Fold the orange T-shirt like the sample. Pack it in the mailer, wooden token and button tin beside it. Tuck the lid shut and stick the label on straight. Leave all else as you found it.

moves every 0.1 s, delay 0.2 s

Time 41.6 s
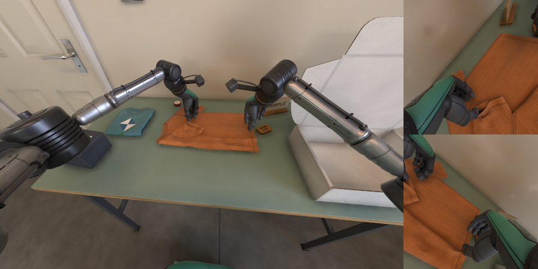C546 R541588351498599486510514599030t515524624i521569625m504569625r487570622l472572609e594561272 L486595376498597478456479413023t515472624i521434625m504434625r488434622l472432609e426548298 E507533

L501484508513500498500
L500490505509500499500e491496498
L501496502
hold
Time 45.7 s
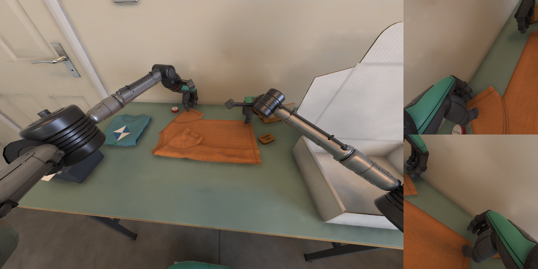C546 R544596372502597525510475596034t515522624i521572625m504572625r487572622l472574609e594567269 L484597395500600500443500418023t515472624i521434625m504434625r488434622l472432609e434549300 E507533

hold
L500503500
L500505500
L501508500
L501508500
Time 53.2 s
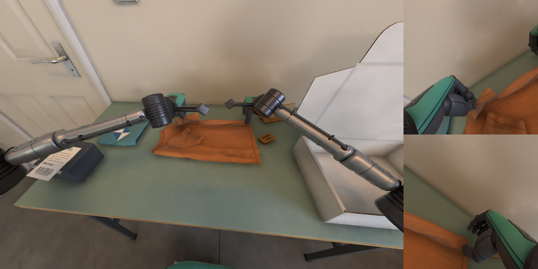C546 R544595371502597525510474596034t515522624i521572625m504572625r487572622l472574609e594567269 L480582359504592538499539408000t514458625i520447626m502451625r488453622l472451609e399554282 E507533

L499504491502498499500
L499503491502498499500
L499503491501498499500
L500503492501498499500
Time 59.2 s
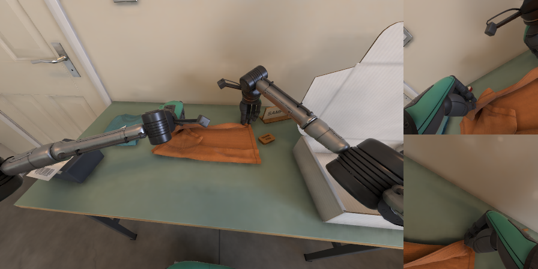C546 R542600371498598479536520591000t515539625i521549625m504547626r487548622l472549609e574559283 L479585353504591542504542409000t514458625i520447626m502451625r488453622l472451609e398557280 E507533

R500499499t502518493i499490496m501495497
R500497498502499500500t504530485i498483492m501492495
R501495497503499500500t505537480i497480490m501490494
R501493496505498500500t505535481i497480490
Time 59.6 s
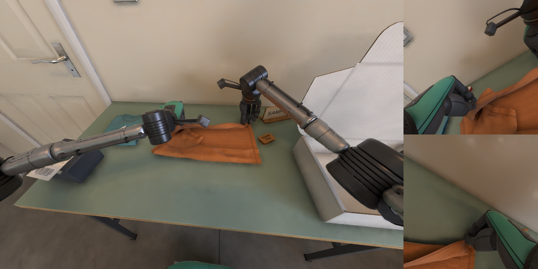C546 R542600371498598480535519592000t514543624i522549625m504546625r487548622l472549609e575559282 L479585353504591542504542409000t514458625i520447626m502451625r488453622l472451609e398557280 E507533

R502492495505498500500t505532482
R501492495505498500500
R501491495505498500500
R501492496505498500500t505531482
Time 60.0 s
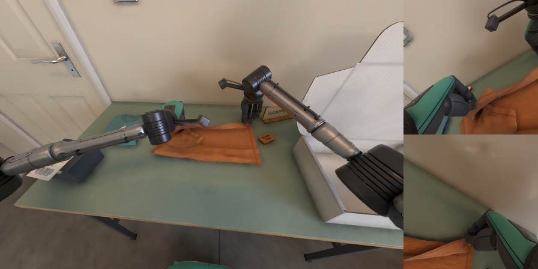C546 R543597369499599487533513594000t514546623i522550626m505546625r487548622l472549609e580561280 L479585353504591542504542409000t514458625i520447626m502451625r488453622l472451609e398557280 E507533

R501494496504499500500
R501496497502499500500
Rt501498500i499499499m499504500r500503500l500502500
Rt501498501l501504500
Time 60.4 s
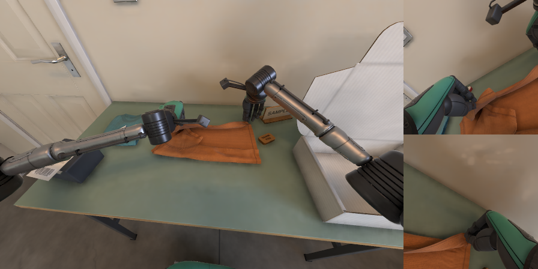C546 R543595368499600493531507595000t514546623i522550626m505546625r487548622l472549609e583562278 L479585353504591542504542409000t514458625i520447626m502451625r488453622l472451609e398557280 E507533

Rt501504499i499496498m499502499
Rt502518492i499489495m500497498l500502500
Rt501512495i500492497m500498499
Rt501503498i500496498m500501500
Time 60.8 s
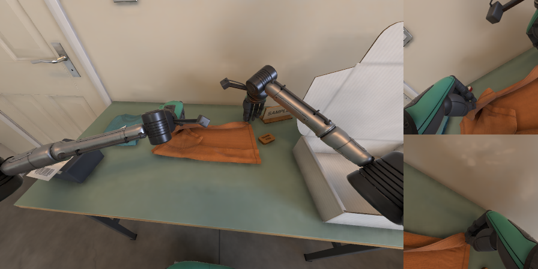C546 R543595368499600493531507595000t514546623i522553626m504549624r487550622l473553609e583562278 L479585353504591542504542409000t514458625i520447626m502451625r488453622l472451609e398557280 E507533

Rt500499499i500497499
Rm500501500
R499499500t500498500i500500501m500503501r500503500l500503501 L500500499501499500500
R498499500501499500500t500488501i501510501m499509501r500508500l497511501 L500501497501499499500
R497498499501498500500t500477501i500521501m499520502r500519500l499516501 L500502496501499499500
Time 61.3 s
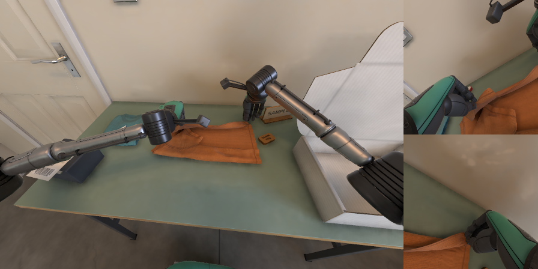C546 R543595368499600493531507595000t515544623i522553626m504550624r487551622l472553609e583562278 L479585353504591542504542409000t514458625i520447626m502451625r488453622l472451609e398557280 E507533

R496498498500498500500t500477501m500523501r500521500l501518500 L499503496e498498499
R496497498500498500500i499514499m501516500l502513499 L499503495501499499500
R495497499500497500500l501508499 L499503494501498499500
R495497499500497500500t500498500i499502499 L500504494501498499500
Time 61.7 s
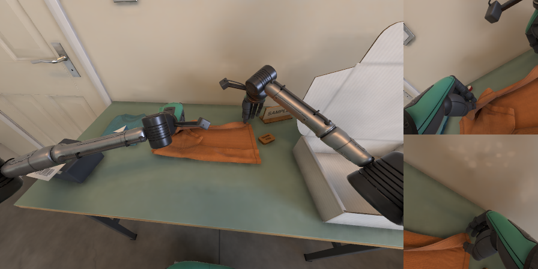C546 R542594368499600493528507596034t515522624i523572627m503571626r487570622l472571610e583562278 L479586352504590543506543410000t514458625i520447626m502451625r488453622l472451609e397557279 E507533

R495497499500497500500l500502500 L500504494
R496497498500497500500t500501500 L500504494501499499500
R496497498500497500500 L499503494501498499500
R496497499500498501500 L499503494
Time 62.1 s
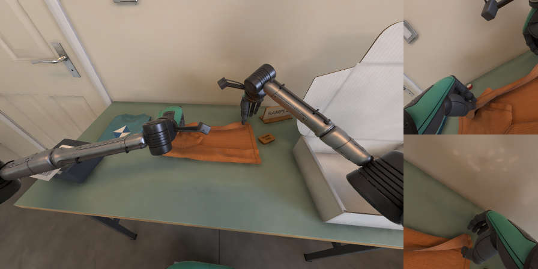C546 R540593367500600493524507597041t515518624i521575626m504575626r487574622l472577609e583562278 L479587349505589544508544411000t514458625i520447626m502451625r488453622l472451609e397558279 E507533

R496497499500498501500 L500503495501499500500
R496497499500497500500 L500504496501499500500
R496497499 L500503496501499499500
R497498499500499500500 L499502497501499499500
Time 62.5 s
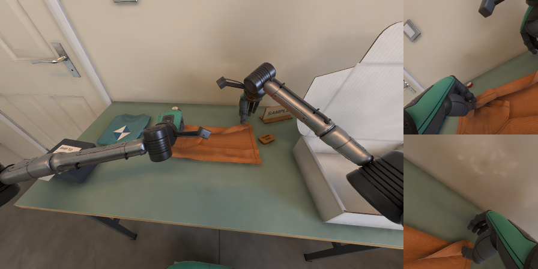C546 R538592367499600493521507598040t515519624i521575626m504575626r487574622l472577609e583562278 L479589347505589546511545411000t514458625i520447626m502451625r488453622l472451609e397559278 E507533

hold
L500500499
hold
hold
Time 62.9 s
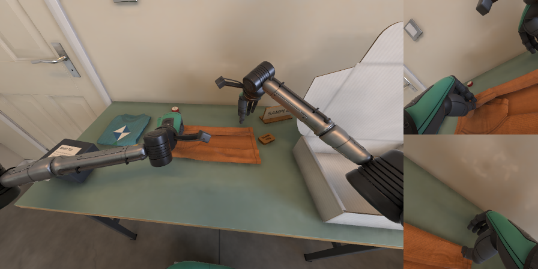C546 R537591367499600493519507598040t515519624i521575626m504575626r487574622l472577609e583561278 L478590346505588547512546412000t514458625i520447626m502451625r488453622l472451609e397560277 E507533

hold
L500501497500499500500
L500503495500498499500
L500506493500498499500
L499506493500498499500
L499507492500497499500
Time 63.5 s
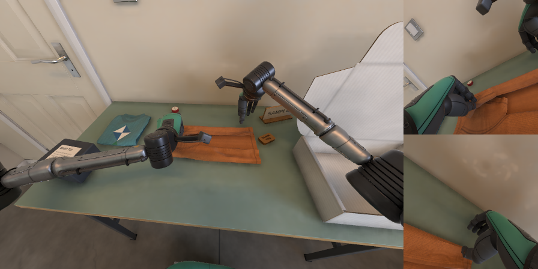C546 R537591367499600493519507598040t515519624i521575626m504575626r487574622l472577609e583561278 L478591345505588547514546412000t514458625i520447626m502451625r488453622l472451609e397561277 E507533

L499507492500497498500
L499508492500497498500
L499507493500497499500
L500507494499497499500
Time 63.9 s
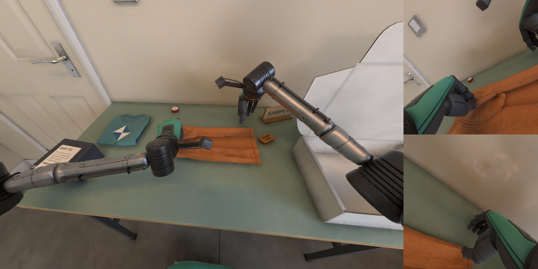C546 R537591367499600493519507598040t515519624i521575626m504575626r487574622l472577609e583561278 L478594342505588547518545413000t514458625i520447626m502451625r488453622l472451609e397563276 E507533

L500506495499497499500
L500503497
hold
hold
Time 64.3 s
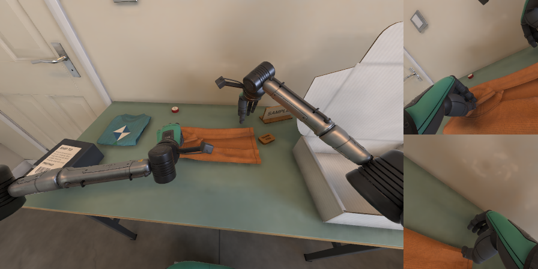C546 R537591367499600493519507598040t515519624i521575626m504575626r487574622l472577609e583561278 L478597340505588546522544413000t514458625i520447626m502451625r488453622l472451609e398564276 E507533

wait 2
L500500503501500500500
L500500506502500499500
L500500507503500499500
L500500507503500500500
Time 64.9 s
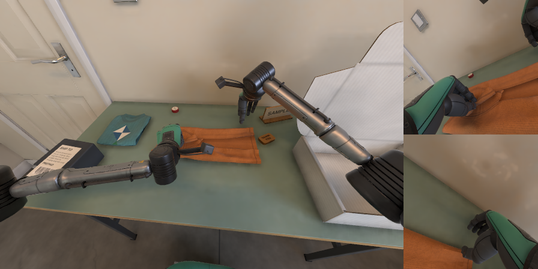C546 R537591367499600493519507598040t515519624i521575626m504575626r487574622l472577609e583561278 L478597341505588547522545414000t514458625i520447626m502451625r488453622l472451609e398564276 E507533

hold
hold
hold
L500500500t505467483i499520491m503508495r500498500l500499501
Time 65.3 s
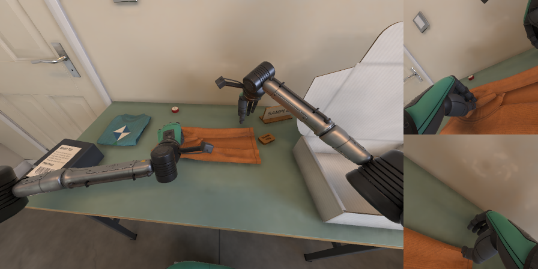C546 R537591367499600493519507598040t515519624i521575626m504575626r487574622l472577609e583561278 L478597343505587550522548415000t514458625i520447626m502451625r488453622l472451609e398565276 E507533

Lt503485493i500504498m502499498r499491500l499493501
Lt502507499i500492499m501489500r500487500l500484501
Lt501515500i500488499m501484501r500486500l500480500
L501500499t501518500i500487499m501485500r501492499l501487499e500497502
L501500498i500492500m501492500r500492500
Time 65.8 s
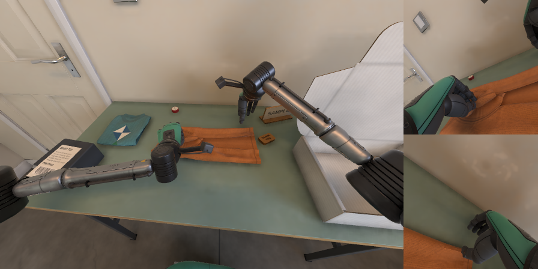C546 R537591367499600493519507598040t515519624i521575626m504575626r487574622l472577609e583561278 L478597343505587550522548415000t515459624i521443626m503444625r487443622l471440610e398565276 E507533

L501499495499500500500t500504500i500498500
L501499492498500500500
L502499490497500500500m500501500
L503498489495500500500
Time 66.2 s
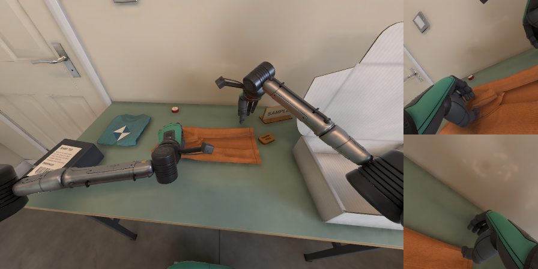C546 R537591367499600493519507598040t515519624i521575626m504575626r487574622l472577609e583561278 L478597341505587549522547414026t515474624i521433626m504433625r488434622l472431609e398564276 E507533

L504497488493500501500
L504495488492500501500
L503493487490500501500
L501490487488500502500
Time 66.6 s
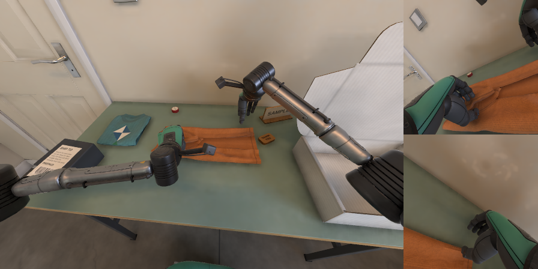C546 R537591367499600493519507598040t515519624i521575626m504575626r487574622l472577609e583561278 L480596336504591541522539411024t515473624i521434625m504434625r487433622l472431609e399564277 E507533

L499486489487500502500
L497483491486500502500
L496479494485500501500e502486509
L495478496486500501500
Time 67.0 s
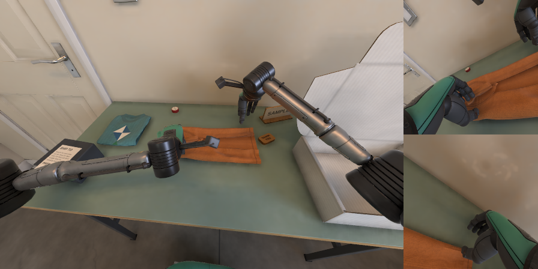C546 R537591367499600493519507598040t515519624i521575626m504575626r487574622l472577609e583561278 L480592331502596526522525406024t515473624i521434625m504434625r487433622l472431609e400562280 E507533

L496484498491500501500
hold
hold
hold
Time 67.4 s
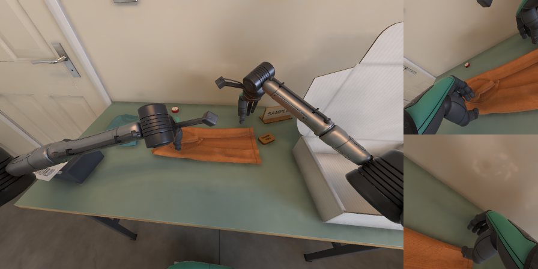C545 R537591367499600493519507598040t515519624i521575626m504575626r487574622l472577609e583562278 L478585329501599510521510403024t515473624i521434625m504434625r487433622l472431609e401558282 E507533

R501498493501498500500t500501500i500498499m500499499r500497500l501496500e509499496 L501499506500504500500t500504500i500496500m500495500r500495500l500495500
R502496486501497500500t501507499i499495499m500497499 L502499513499508501500
R504495481502497500500t500502500i500497500m500497500l500499500 L503498517499509501500
R503495479502497500500t500504500i500498500m500499500l500499500 L504499518499510501500r500499500l500499500
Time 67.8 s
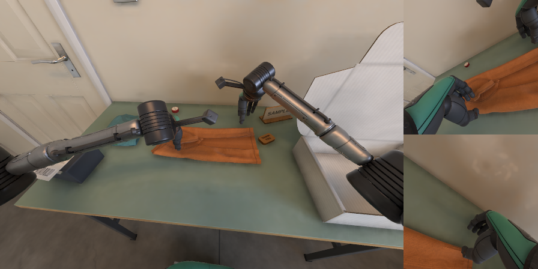C546 R538591365500600494518506598039t515520624i521573625m504574625r487573622l472575609e586561277 L478585330501600510518509402028t515475624i521432625m504432625r487431622l472429609e401557282 E507533

R503496477502496500500t501512498i500494499m500497500 L504499519499511500500
R503496476502496500500t500501500i500499500m500499500 L505499520499512500500
R504497475502496500500t500507498i500495499m500497499 L506499521499512500500
R503497474502495500500t499493501i500503500m500500501 L508499521499513501500
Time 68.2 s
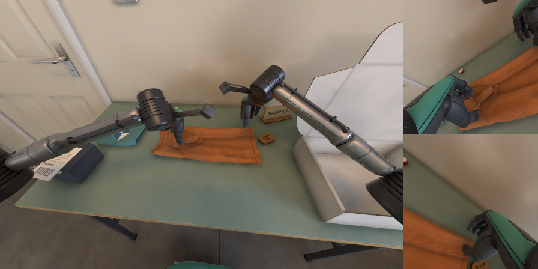C545 R539589356500600497513503599026t516529623i521568625m504571625r487571622l473573609e593564271 L480585338501600507503507400032t515477624i521430626m504429625r487429622l472427609e401556283 E507533

R503498472502495500500i500502500 L508499521499513501500
R503499471502496500500i500503501m500501501 L509499521498514501500
R503500470501496500500t500498501 L511500521498514501500
R502501469501496500500e519499480 L513500522498513501500
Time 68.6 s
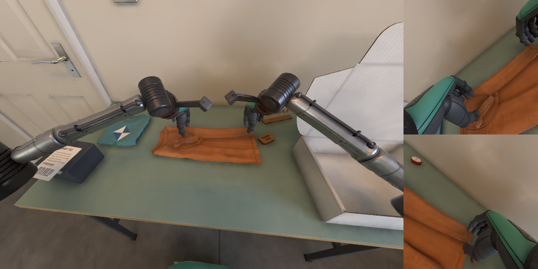C545 R540588345500600501506499600031t515524624i521570625m504570626r487571622l473573609e601566264 L483585347501600505484505401032t515477624i521430626m504429625r487429622l472427609e403556285 E507533

R502501469502496500500e519498480 L518501523498513501500
R502502470502496500500e518498479 L523501524498513501500e523496516
R503503473502496500500 L529502523497512501500e529495517
R503502478502496500500 L533502521497512501500
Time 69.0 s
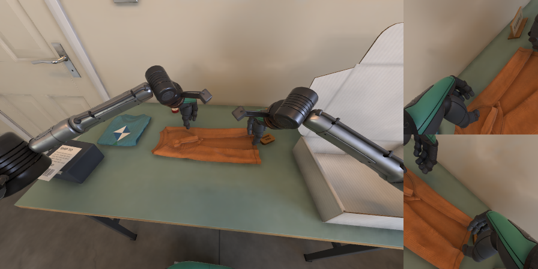C546 R541589333500600504501496600032t515523625i521570625m504571626r487571622l473573609e609565255 L490585356500600501465501406032t515477624i521430626m504429625r487429622l472427609e411555290 E507533

R502504482501496500500 L535503516497513501500
R502507486501497500500 L535503511498512501500
R502511490501497500500 L534503504499508501500
R502514492501498500500 L534502499499504500500
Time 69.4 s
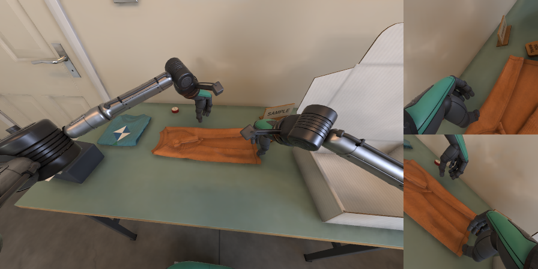C545 R542591324500600507495493600032t515523625i521570625m504571626r487571622l473573609e613565248 L505587364497600496447495415032t515477624i521430626m504429625r487429622l472427609e426553297 E507533

R502510495501499500500 L534502497500502500500
L534502497500501501500
R500500500 L534502497
L534501497500501500500
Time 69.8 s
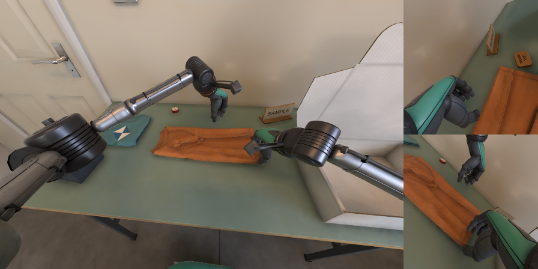C545 R543595321500600509493491599032t515523625i521570625m504571626r487571622l473573609e615565245 L517588364496600495443494418032t515477624i521430626m504429625r487429622l472427609e438553299 E507533

L532502497499501500500e528494502
L531502496
L528503497500501500500
L526503497500501500500
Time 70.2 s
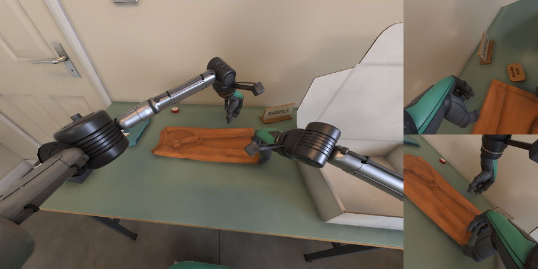C546 R543595321500600509493491599032t515523625i521570625m504571626r487571622l473573609e615565245 L531589363495600493442492419032t515477624i521430626m504429625r487429622l472427609e450550300 E507533

L522506496
L520509495
L517512495
L514513495e511499498
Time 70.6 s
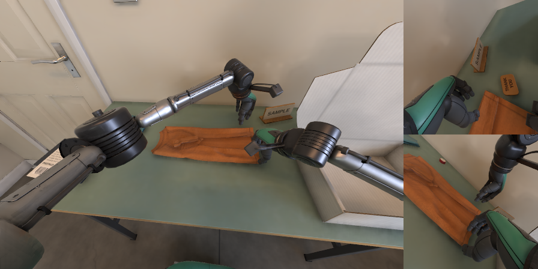C546 R543595321500600509493491599032t515523625i521570625m504571626r487571622l473573609e615565245 L541591361495600493442491419032t515477624i521430626m504429625r487429622l472427609e459550299 E507533

L509509496
hold
hold
hold
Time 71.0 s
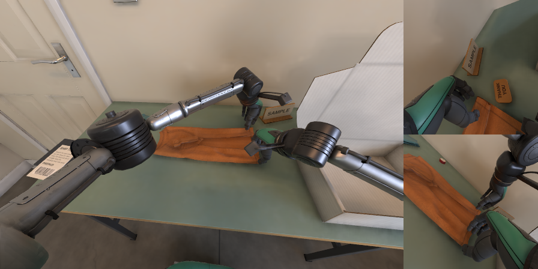C546 R543595321500600509493491599032t515523625i521570625m504571626r487571622l473573609e615565245 L546595360495600493442491419032t515477624i521430626m504429625r487429622l472427609e462550298 E507533

R499503500 L499502500
R499505500 L499505500e499498501
R499508499 L499508501e499497501
R499508499 L499508502e500497501
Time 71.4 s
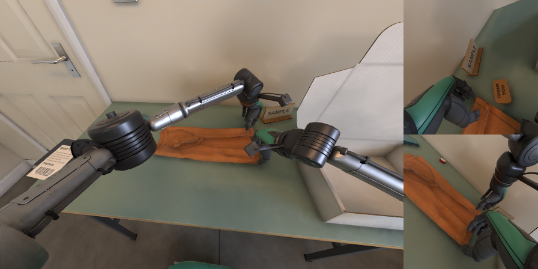C545 R543596321500600509493491599032t515523625i521570625m504571626r487571622l473573609e615565245 L546596360495600493442491419032t515477624i521430626m504429625r487429622l472427609e462550298 E507533

R498509499 L499509501
R498508499 L499508501
R498508499 L499508501
R499507499 L499507501
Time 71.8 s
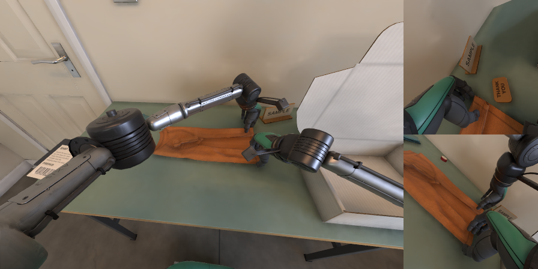C546 R542600321499600509493491599032t515523625i521570625m504571626r487571622l473573609e614567244 L545600361495600493442491419032t515477624i521430626m504429625r487429622l472427609e462550298 E507533

R500504500
hold
Li500499500
R500501500
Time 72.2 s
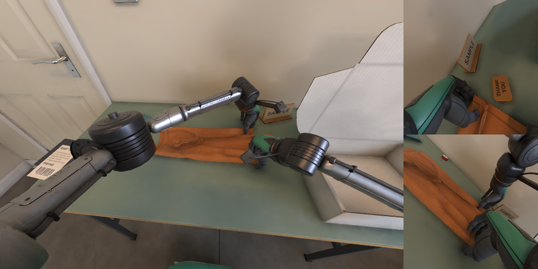C545 R542601321499600509493491599032t515524625i521570625m504571626r487571622l473573609e614567244 L545601361496600493442492419032t515477624i521430625m504429625r487429622l472427609e462551298 E507533

hold
hold
hold
Rt500499500m500500499
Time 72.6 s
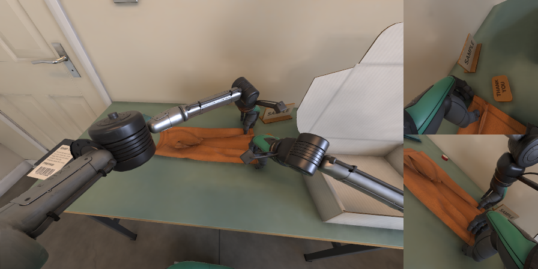C545 R542601321499600509493491599032t515524624i521570625m504570625r487571622l473573609e614567244 L545601361496600493442492419033t515477624i521430625m504429625r487429622l472427609e462551298 E507533

Lt499500500
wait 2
Rt501499500
Rt500502500i500497500m500498501r500497500l500498500 Lt500498500i500502500m500503500r500503500l500503500
R500501501t500505500i500495500m500496501r500494500l500496500 Lt500495500i500504500m500505500r500505500l500505500
R500501503i500495500l500496500 L499501499m500505500r500505500l500505500
R500501504t500505500i500494500m500495500r500494500l500495500 Lt500495500i500504500m500505500r500505500l500505500
R500501503t500504500i500494500m500495500r500494500l500495500 L499501499t500496500i500504500m500505500r500505500l500505500
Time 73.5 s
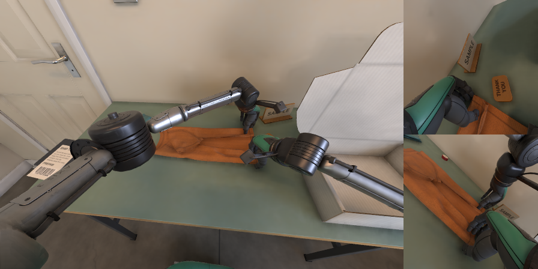C545 R542601322499600509493491599025t515527624i521566626m504567625r487566622l473570609e614567244 L545601361496600493442492419026t515474624i521432625m504433625r487433622l472431609e462551298 E507533

R500501503t500504500i500494500m500495500r500494500l500495500 L499501499t500496500i500504500m500505500r500505500l500505500
R500501503t500504500i500494500m500495500r500494500l500494500 L499501499t500495500i500505500m500505500r500505500l500505500
R500501503t500504500i500493500m500495500r500494500l500494500 L499501499t500495500i500505500m500505500r500505500l500505500
R500501503t500505500i500493499m500495500r500494500l500494500 L499501499t500495500i500505500m500505500r500505500l500505500
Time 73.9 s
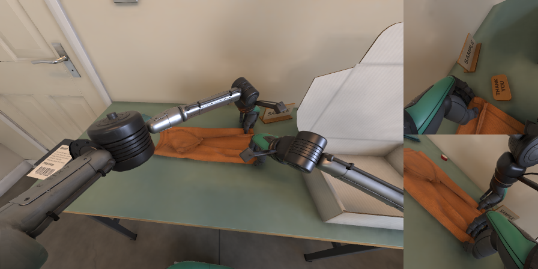C545 R542601323500600509493491599014t515531624i521560626m504561625r487559622l472564609e614568245 L545601360495600493442492419017t515470625i521437625m504439625r487439622l472437609e461551298 E507533

R500501503t500505500i500492499m500495500r501494500l500494500 L499500499t500494500i500505500m500505500r500506500l500505500
R500501503t500506500i500493499m500495500r501494500l500494500 L499500499t500493500i500505500m500505500r500506500l501505500
Rt500506500i500494500m500495500r500494500l500494500 Lt500493499i500505500m500505500r500506500l501505500
Rt500507500i500493499m500495500r500495499l500494500 Lt500492499i500505500m500506500r500506500l500505500
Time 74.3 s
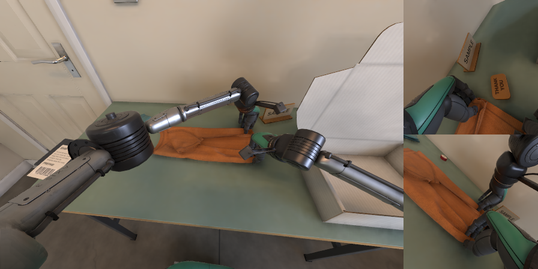C545 R542601324499600509493491599005t515535625i521553626m504556625r488552622l472556610e613568245 L545601360495600493442491419006t515466625i521443626m504445626r487446622l472443609e461551299 E507533

R500501500t500509499m500494500l501495500 Lt500492500i500506500m500506500r500506500l500505500
Rt500505498m500494499 Lt500495499i500506499m500506499l500505500
Ri499498499m500493499 Lt500497499i500508498
Rt501520494i498491497m500495497 Lt501481493i499511496m500507496
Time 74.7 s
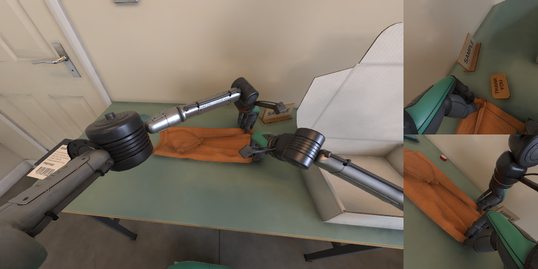C545 R542601325499600509493491599001t515536626i522551626m504552627r488547621l472550610e613568246 L545601360495600493442492419001t515464626i521446627m504449627r487453622l472449609e461551299 E507533

Rt503533487i498485494m501493496 Lt503467487i498516493m501509495
Rt505542480i497479490m501491494 Lt505457479i497521490m501512493
Rt505541479m501489494
Rt505539480i493482491
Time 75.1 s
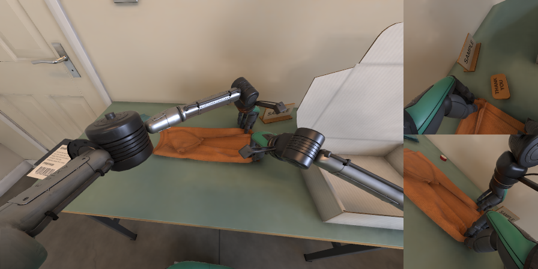C545 R542601325499600509493491599000t514540625i525549625m504552626r488547621l473549610e613568246 L545601360495600493442491419000t516463626i521447626m507449627r487453622l472451609e461551299 E507533

Ri495480490 Lm496513493
R500500500i496479490 L499499500
R498496500499499499500 L497496500501501498500
R496493500498499499500 L496492500502501497500
R495489500497500499500 L495490500502502496500
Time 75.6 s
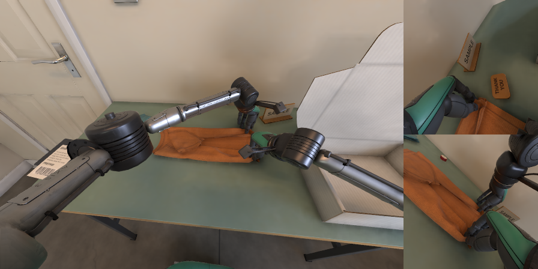C545 R542601324500600509493491599000t513541625i522551626m502552626r488547621l473549610e613568246 L544601360495600493442492419000t517463626i522448626m509449627r487453622l472451609e459551299 E507533

R494487500497500499500 L494488500502502496500
R494487500497500499500 L493487500502502496500
R494488500497499499500 L494487499501501495500
R495488500497499499500 L495488500501501495500
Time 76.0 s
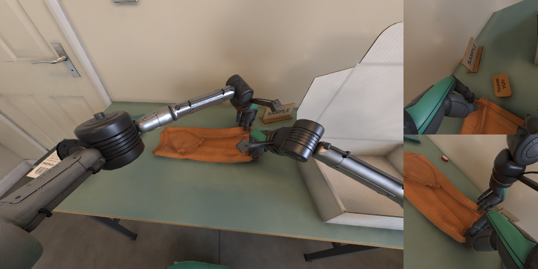C545 R540596324501600505492495600000t513541625i521551626m502553626r488547621l473549610e610568250 L542597360501600496439497421000t517463626i522448626m509449627r487453622l472451609e453552300 E507533

R495488500497499498500 L495489500502501496500
R496490500 L495490500502502496500
R497493500498500499500 L496493500
R498496500
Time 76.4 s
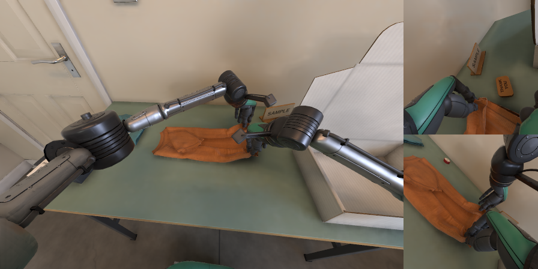C546 R538592324503600501491499600000t513541625i521551626m502553626r488547621l473549610e608567255 L540592360507600499438503422000t517463626i522448626m509449627r487453622l472451609e447552300 E507533

hold
hold
hold
L500499500
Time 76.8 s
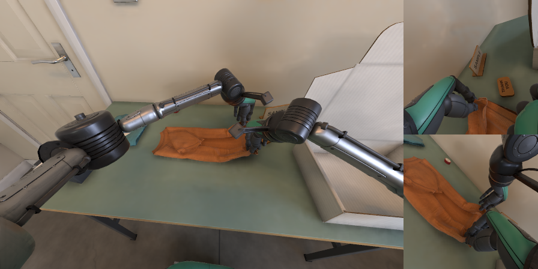C546 R537590324504600499491501600000t513542625i521551626m502553626r488547621l473549610e607567256 L540591360508600499437505422000t517463626i523448626m509449627r487453622l472451609e446552300 E507533

R499498500 L498497500500500499500
R496494500 L496493500
R493490500 L493490500500501498500
R491488501i497478489 L491488500500501498500e489495501
R491487501500500499500 L490488501500501498500e488495501
